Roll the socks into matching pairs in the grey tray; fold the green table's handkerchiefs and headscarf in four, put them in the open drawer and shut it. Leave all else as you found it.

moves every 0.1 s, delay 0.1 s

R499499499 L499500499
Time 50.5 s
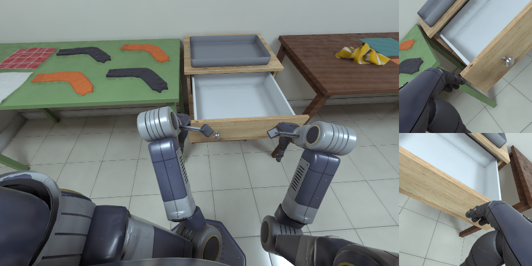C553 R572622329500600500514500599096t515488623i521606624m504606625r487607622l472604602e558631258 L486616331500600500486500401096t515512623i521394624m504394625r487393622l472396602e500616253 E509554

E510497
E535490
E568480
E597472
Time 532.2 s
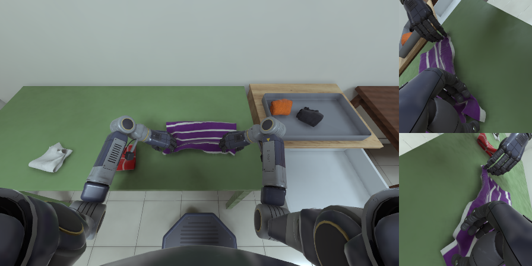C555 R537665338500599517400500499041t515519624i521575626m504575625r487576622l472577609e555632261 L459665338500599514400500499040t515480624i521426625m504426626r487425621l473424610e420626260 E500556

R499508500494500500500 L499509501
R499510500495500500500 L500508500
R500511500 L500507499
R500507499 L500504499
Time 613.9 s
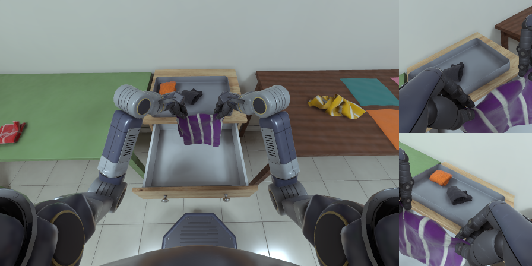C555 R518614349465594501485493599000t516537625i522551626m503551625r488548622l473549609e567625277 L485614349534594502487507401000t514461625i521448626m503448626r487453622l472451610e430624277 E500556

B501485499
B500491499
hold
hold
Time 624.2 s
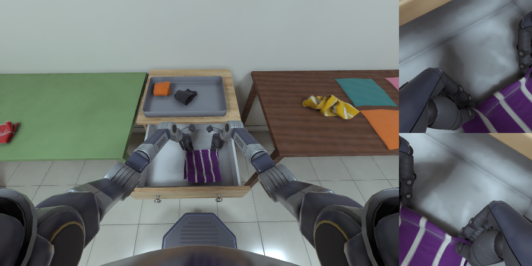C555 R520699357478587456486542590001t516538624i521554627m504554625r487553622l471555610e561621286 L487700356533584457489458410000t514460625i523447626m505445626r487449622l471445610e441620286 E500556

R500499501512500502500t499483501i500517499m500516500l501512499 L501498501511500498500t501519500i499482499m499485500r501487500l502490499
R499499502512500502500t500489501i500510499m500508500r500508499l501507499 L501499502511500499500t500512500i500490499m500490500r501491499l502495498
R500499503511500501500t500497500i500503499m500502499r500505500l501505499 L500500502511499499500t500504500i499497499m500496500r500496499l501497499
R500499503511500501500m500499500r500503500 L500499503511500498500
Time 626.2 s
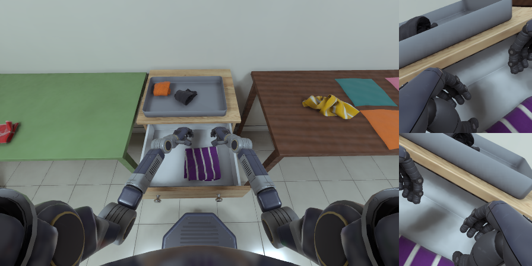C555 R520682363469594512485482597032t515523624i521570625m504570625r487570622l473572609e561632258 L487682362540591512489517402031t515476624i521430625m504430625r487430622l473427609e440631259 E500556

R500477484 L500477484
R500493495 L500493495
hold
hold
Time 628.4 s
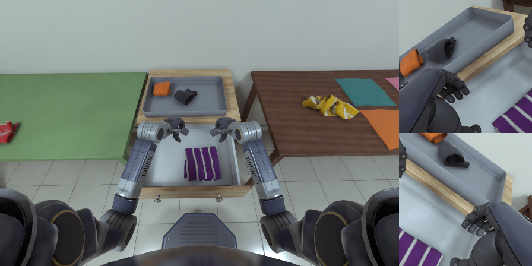C555 R525653354485599505485493599052t515513624i521580625m504581626r487581622l473583609e561632256 L476653353517598505486507401052t515487624i521419625m504420625r487419621l473417609e440632255 E500556

R528483499498500494500 L469483499498501507500
R529486500497500494500 L469487499498500507500
R527488500498500494500 L471491499498500506500
R523492499499500495500 L475493500499501505500
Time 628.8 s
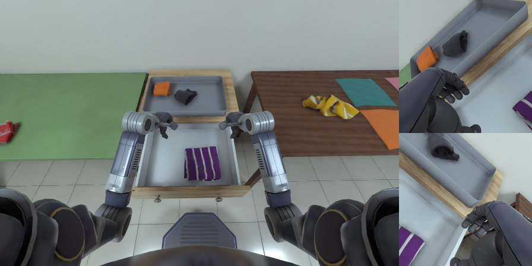C555 R537646354495600501484498599052t515513624i521580625m504581626r487581622l473583609e564631262 L462645353505600502485502401052t515487624i521419625m504420625r487419621l473417609e436631260 E500556

R514496499 L485496499
L496498499499500501500
hold
hold
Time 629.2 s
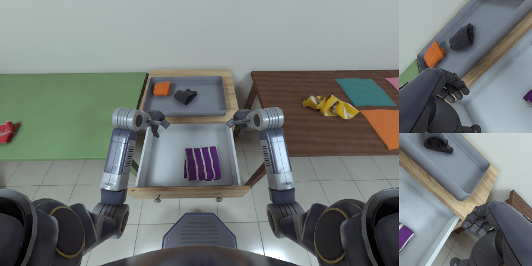C555 R544644354500600500484500599052t515513624i521580625m504581626r487581622l473583609e565630263 L455644353501600500484500401052t515487624i521419625m504420625r487419621l473417609e435630261 E500556

hold
R500499499
R501499500 L500500499
hold
L500500500
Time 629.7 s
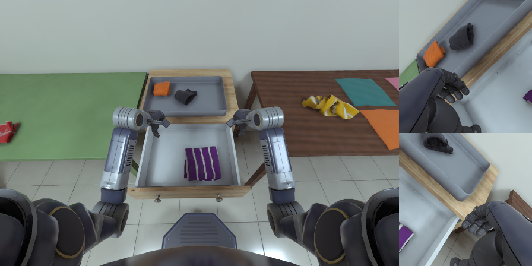C555 R544643354500600500484500599052t515513624i521580625m504581626r487581622l473583609e565630263 L455644353500600500484500401052t515487624i521419625m504420625r487419621l473417609e435630261 E500556

hold
L500500499
hold
hold
B500503500
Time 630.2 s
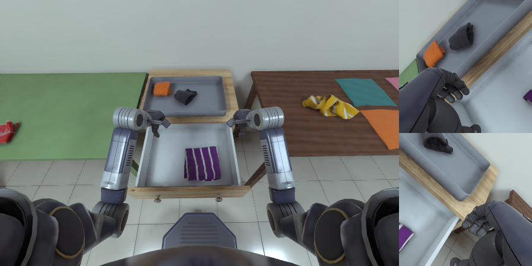C555 R544643354500600500484500599052t515513624i521580625m504581626r487581622l473583609e565630263 L455644353500600500484500401052t515487624i521419625m504420625r487419621l473417609e435630261 E500556

L500499499 B500507500
B500512500
B499516500
B499519500
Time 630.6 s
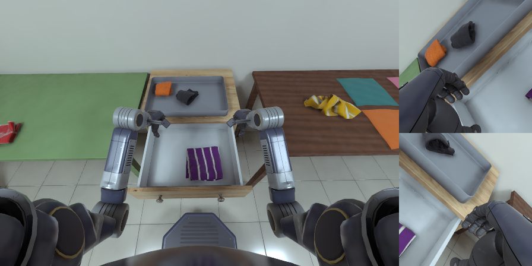C555 R544644354500600500484500599052t515513624i521580625m504581626r487581622l473583609e565630263 L455644353500600500484500401052t515487624i521419625m504420625r487419621l473417609e435630261 E500556

B499522500
B499526500
B499530500
B499534500
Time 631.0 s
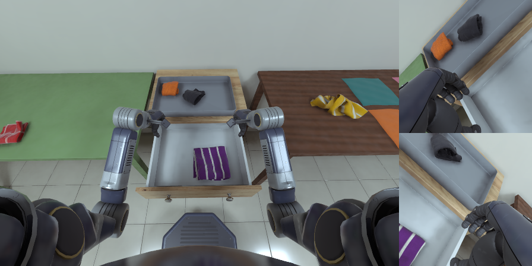C555 R544644354500600500484500599052t515513624i521580625m504581626r487581622l473583609e566630263 L455644353500600500484500401052t515487624i521419625m504420625r487419621l473417609e436630261 E500556

B499537500
B499540500
B499543500
B499546500
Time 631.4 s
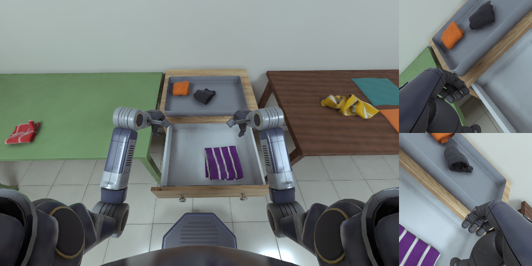C555 R544644354500600500484500599052t515513624i521580625m504581626r487581622l473583609e567630263 L455644353500600500484500401052t515487624i521419625m504420625r487419621l473417609e437630261 E500556

B498549500
B498552500
B498554500
B498557500
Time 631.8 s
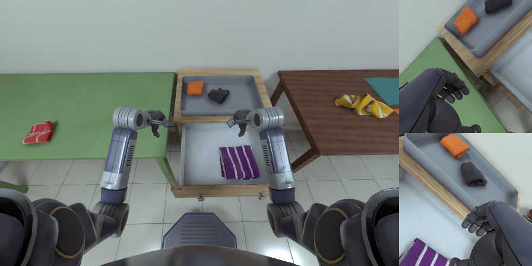C555 R544644354500600500484500599052t515513624i521580625m504581626r487581622l473583609e568630263 L455644353500600500484500401052t515487624i521419625m504420625r487419621l473417609e437630261 E500556

B498559500
B498561499
B498563500
B498566500
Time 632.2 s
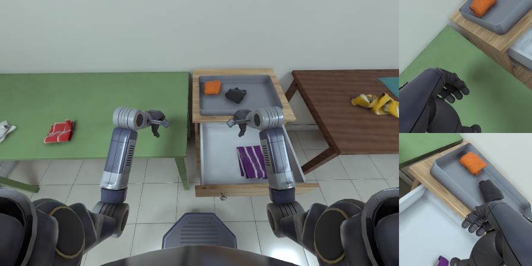C555 R544644354500600500484500599052t515513624i521580625m504581626r487581622l473583609e569630263 L455644353500600500484500401052t515487624i521419625m504420625r487419621l473417609e438630261 E500556

B498567500
B498568500
B498569500
B498570500
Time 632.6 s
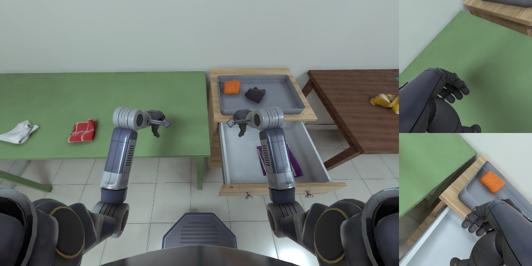C555 R544643354500600500484500599052t515513624i521580625m504581626r487581622l473583609e569630263 L455644353500600500484500401052t515487624i521419625m504420625r487419621l473417609e439630261 E500556

B498571500
B498572500
B498572500
B497572500
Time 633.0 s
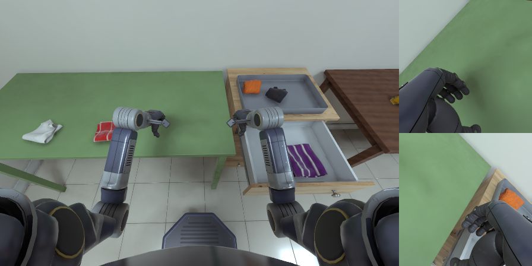C555 R544644354500600500484500599052t515513624i521580625m504581626r487581622l473583609e569630263 L455644353500600500484500401052t515487624i521419625m504420625r487419621l473417609e439630261 E500556

B497572500
B498572499
B498572499
B498571500
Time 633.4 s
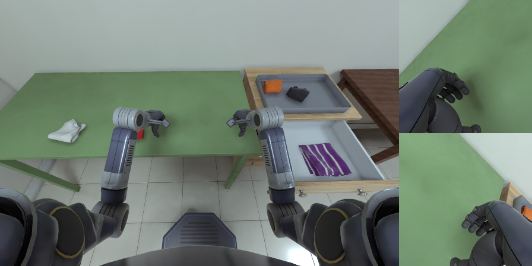C555 R544643354500600500484500599052t515513624i521580625m504581626r487581622l473583609e569630263 L455644353500600500484500401052t515487624i521419625m504420625r487419621l473417609e439630262 E500556

B498570500
B498569500
B497568500
B497567500
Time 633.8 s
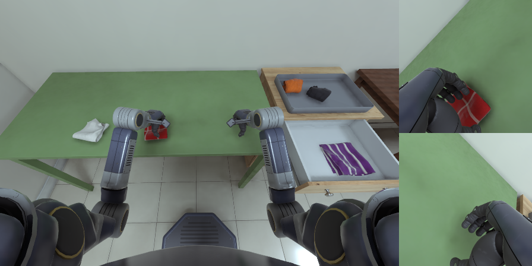C555 R544644354500600500484500599052t515513624i521580625m504581626r487581622l473583609e569630263 L455644353500600500484500401052t515487624i521419625m504420625r487419621l473417609e439630261 E500556

B498565500
B498563500
B498561500
B498559500
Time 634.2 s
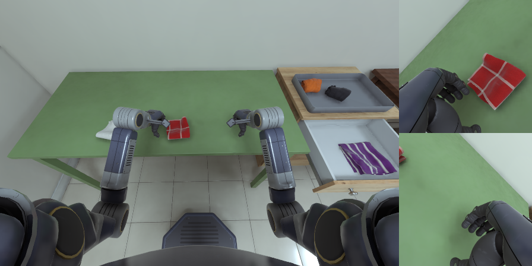C555 R544643354500600500484500599052t515513624i521580625m504581626r487581622l473583609e569630263 L455644353500600500484500401052t515487624i521419625m504420625r487419621l473417609e439630261 E500556

B499556500
B499554500
B498551500
B498548500
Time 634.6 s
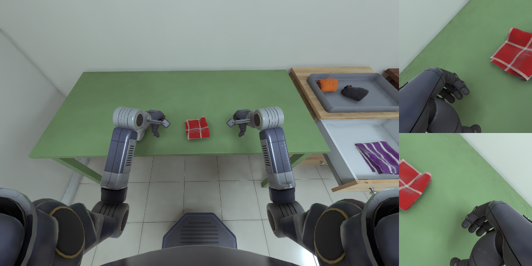C555 R544643354500600500484500599052t515513624i521580625m504581626r487581622l473583609e568630263 L455644353500600500484500401052t515487624i521419625m504420625r487419621l473417609e438630261 E500556

B498546500
B499543500
B499539500
B499536500
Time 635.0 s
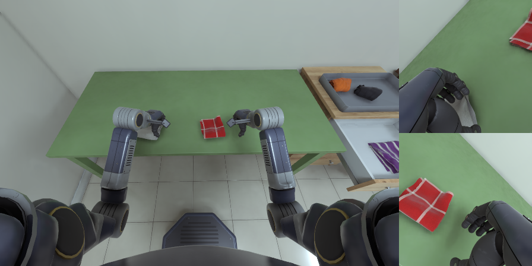C555 R544643354500600500484500599052t515513624i521580625m504581626r487581622l473583609e568630263 L455644353501600500484500401052t515487624i521419625m504420625r487419621l473417609e437630261 E500556

B499533500
B499529500
B499525500
B499522500
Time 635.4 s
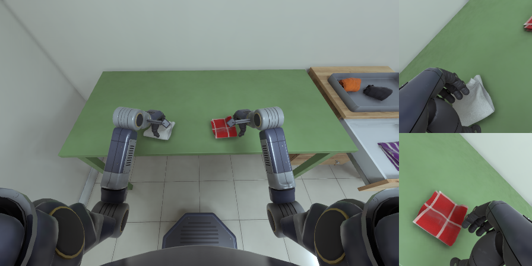C555 R544643354500600500484500599052t515513624i521580625m504581626r487581622l473583609e567630263 L455644353501600500484500401052t515487624i521419625m504420625r487419621l473417609e437630261 E500556

B500518500
B500515500
B500511500
B499507500
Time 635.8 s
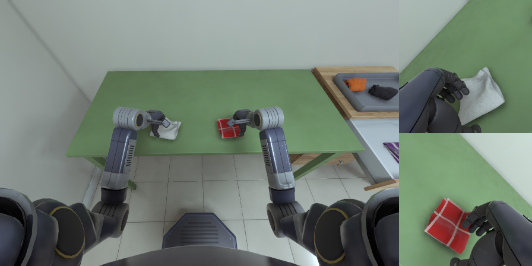C555 R544643354500600500484500599052t515513624i521580625m504581626r487581622l473583609e566630263 L455644353500600500484500401052t515487624i521419625m504420625r487419621l473417609e436630261 E500556

hold
R502500499500500500500
R502500499
hold
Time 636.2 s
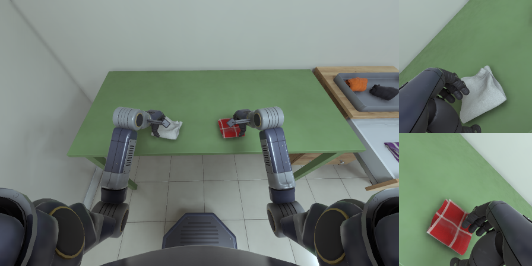C555 R544644354500600500484500599052t515513624i521580625m504581626r487581622l473583609e565630263 L455644353500600500484500401052t515487624i521419625m504420625r487419621l473417609e435630261 E500556

hold
hold
hold
hold
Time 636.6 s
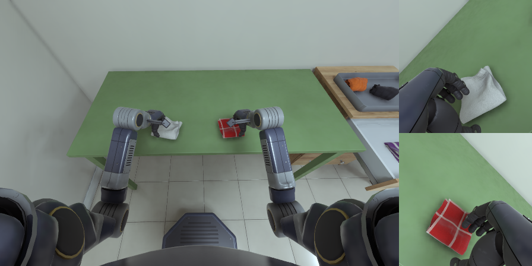C555 R544644354500600500484500599052t515513624i521580625m504581626r487581622l473583609e565630263 L455644353500600500484500401052t515487624i521419625m504420625r487419621l473417609e435630261 E500556

R500504501499500501500 L500504501499500499500
R500510504498501502500 L499509504498500498500
R499513506498501503500 L498513505498500497500
R499514506498501504500 L498515505498500496500
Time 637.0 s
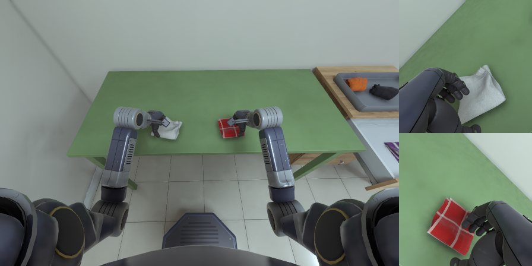C555 R544647356498600498485502599052t515513624i521580625m504581626r487581622l473583609e565630264 L455647354502600498484498401052t515487624i521419625m504420625r487419621l473417609e434630262 E500556

R500516505497501504500 L498516504497500496500
R500518504497501504500 L499517504497500496500
R500518503497501504500 L499518503497500497500
R500519501497501504500 L499518501498500497500
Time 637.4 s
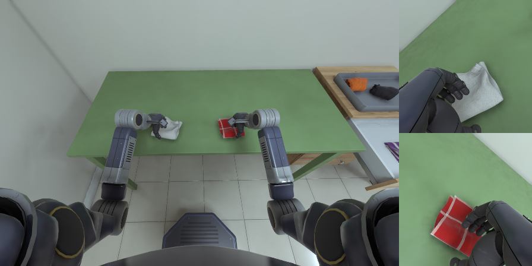C555 R543654358492599493486505599052t515513624i521580625m504581626r487581622l473583609e566630264 L454655356509599493484494401052t515487624i521419625m504420625r487419621l473417609e434630262 E500556

R500519500 L500518500499500498500
R500518499 L500518499
R500517499 L500517499
R500516499 L500516499
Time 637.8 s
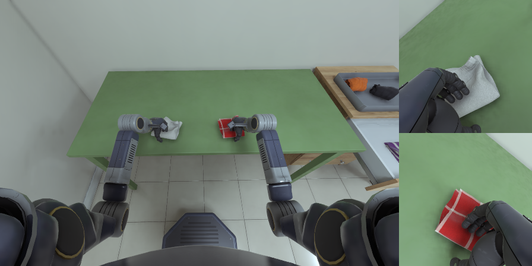C555 R543663358489599491487507599052t515513624i521580625m504581626r487581622l473583609e565630263 L454663356511599491484493402052t515487624i521419625m504420625r487419621l473417609e435630261 E500556

R500514499 L500514499
R500511499 L500511499
R500506499 L500506499
R500502498
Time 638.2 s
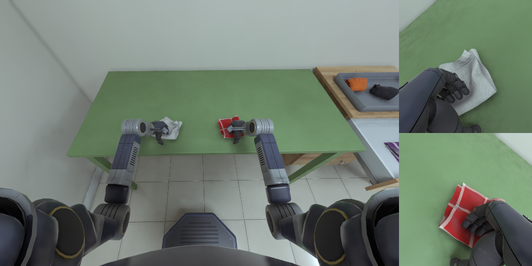C555 R543668359489599492487507599052t515513624i521580625m504580625r487581622l473583609e564631262 L454669357511599491484493402052t515487624i521419625m504420625r487419621l473417609e436631260 E500556

hold
hold
hold
R501502494499501500500 L500500494500499500500m500499501
R501501490 L500500490500498500500
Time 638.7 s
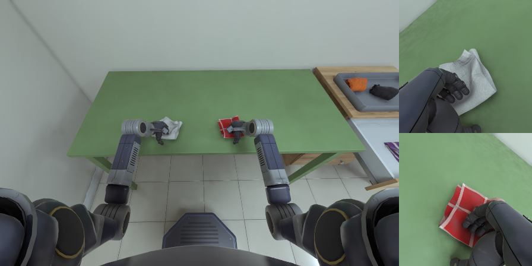C555 R543668359489599492487506599052t515513624i521580625m504580625r487581622l473583609e564631261 L454669357511599492484493402052t515487624i521419625m504420625r487419621l473417609e436631260 E500556

R500501486499501500500 L500500487499497500500
R500502485499502500500 L500501485499497500500
R500502484499502500500 L501501484499497500500
R500502483499502500500 L501501483499496500500m499501500
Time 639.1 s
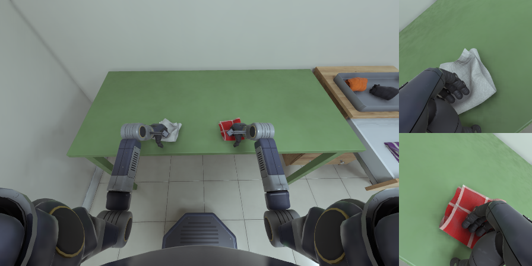C555 R544668354489599493489506599052t515513624i521580625m504581625r487581622l473583609e562632257 L454668352511599492488494401053t515487624i521419625m504419625r487419621l473417609e439632254 E500556

R501502482499502500500m500499500 L500501482500496500500
R501502481499502500500 L500501482500496500500m500502500
R500502482499502500500 L501501482499496500500
R500501483 L501501483499497500500
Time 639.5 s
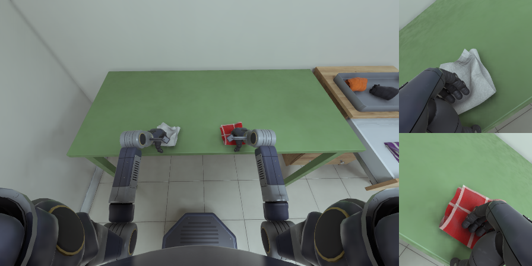C555 R544668347489599493492506600052t515513624i521580625m504581625r487581622l473583609e558633249 L454669345511599494493494400053t515487624i521419625m504419625r487419621l473417609e444633247 E500556

R501501483499502500500m500498501 L500501484499497500500
R501501484 L500500485499497500500
R500501486499501500500 L500500486499497500500
R500502488500501501500 L500501488501497500500
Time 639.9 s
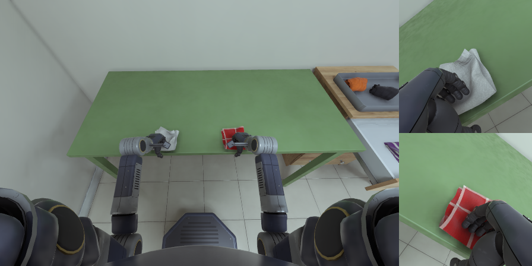C555 R544668341489599494494505600052t515513624i521580625m504580625r487581622l473583609e554633242 L455668339512599494498494400052t515487624i521419625m504420625r487419621l473417609e449633240 E500556

R500504491505501501500 L501503492506499499500
R500506493511500500500 L501505494512500499500
R500507493514500500500 L501506494515500500500
R500507493515500501500 L501506495516500500500
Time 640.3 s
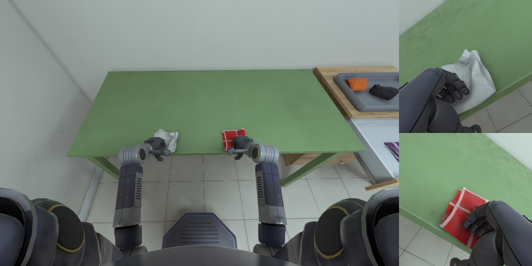C555 R544669338488599504495496600052t515513624i521580625m504580625r487581622l473583609e549632234 L455669335513599504501504400052t515487624i521419625m504420625r487419621l473417609e456632231 E500556

R500508495515500501500 L501506496516500500500e521490477
R499508496515500501500 L501506497515500500500e515490480
R499508496515500501500 L500506497516500500500e505492481
R499508496515500501500m501499500 L500506497516500500500
